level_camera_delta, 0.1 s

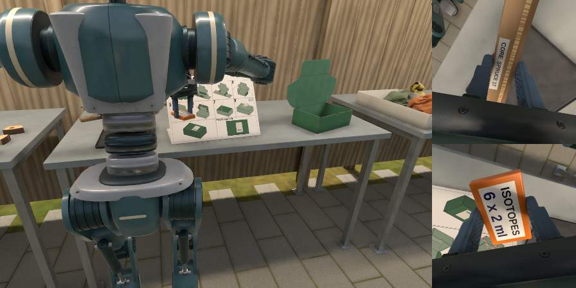R -126 319 981, -1 100 0, -75 0 -66, 54. L -446 321 972, 0 100 -1, -61 1 80, 29. Base. Camera 475, 0 42 91, 100 -1 0

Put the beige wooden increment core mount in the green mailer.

R500500500500500500494 L500500500500500500494 B496482504
